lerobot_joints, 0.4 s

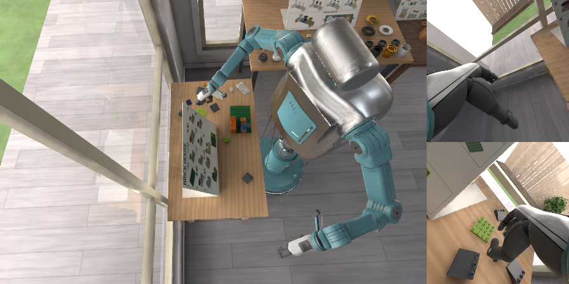R joints -10 57 -17 98 22 -36 46, 377 -439 68, 0 0 -100, 98 -17 0, 13, tips 17 27 106, 17 67 107, 7 43 74. L joints -7 51 22 120 51 -78 10, 400 439 281, 0 0 -100, -100 0 0, 96, tips 15 12 123, 21 -106 124, 4 -106 125. Torso joints 402. Base. Camera 648 279 1332, -15 -34 -93, -89 45 -2
{"right_j1.pos": -10.4, "right_j2.pos": 57.4, "right_j3.pos": -17.5, "right_j4.pos": 98.2, "right_j5.pos": 22.2, "right_j6.pos": -36.4, "right_j7.pos": 46.1, "right_grip.pos": 13, "right_thumb_x.pos": 17.0, "right_thumb_y.pos": 27.1, "right_thumb_z.pos": 106.3, "right_index_x.pos": 17.3, "right_index_y.pos": 66.5, "right_index_z.pos": 107.4, "right_middle_x.pos": 6.5, "right_middle_y.pos": 43.3, "right_middle_z.pos": 74.0, "left_j1.pos": -6.9, "left_j2.pos": 50.7, "left_j3.pos": 21.9, "left_j4.pos": 119.6, "left_j5.pos": 51.1, "left_j6.pos": -77.8, "left_j7.pos": 10.3, "left_grip.pos": 100, "left_thumb_x.pos": 15.2, "left_thumb_y.pos": 12.0, "left_thumb_z.pos": 123.1, "left_index_x.pos": 21.2, "left_index_y.pos": -105.6, "left_index_z.pos": 124.2, "left_middle_x.pos": 4.1, "left_middle_y.pos": -106.2, "left_middle_z.pos": 125.3, "t1.pos": 401.8, "forward.pos": 0.0, "left.pos": 0.0, "turn_left.pos": 0.0}

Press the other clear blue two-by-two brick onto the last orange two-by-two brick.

{"right_j1.pos": 16.1, "right_j2.pos": 60.2, "right_j3.pos": -40.6, "right_j4.pos": 68.4, "right_j5.pos": 62.5, "right_j6.pos": -20.8, "right_j7.pos": 8.4, "right_grip.pos": 14, "right_thumb_x.pos": 16.9, "right_thumb_y.pos": 27.2, "right_thumb_z.pos": 106.3, "right_index_x.pos": 16.9, "right_index_y.pos": 66.3, "right_index_z.pos": 107.3, "right_middle_x.pos": 6.1, "right_middle_y.pos": 43.5, "right_middle_z.pos": 74.1, "left_j1.pos": -7.0, "left_j2.pos": 50.6, "left_j3.pos": 21.9, "left_j4.pos": 119.6, "left_j5.pos": 51.1, "left_j6.pos": -77.7, "left_j7.pos": 10.3, "left_grip.pos": 100, "left_thumb_x.pos": 15.2, "left_thumb_y.pos": 12.0, "left_thumb_z.pos": 123.1, "left_index_x.pos": 21.2, "left_index_y.pos": -105.6, "left_index_z.pos": 124.2, "left_middle_x.pos": 4.1, "left_middle_y.pos": -106.2, "left_middle_z.pos": 125.3, "t1.pos": 402.6, "forward.pos": 0.0, "left.pos": -0.1, "turn_left.pos": 0.0}
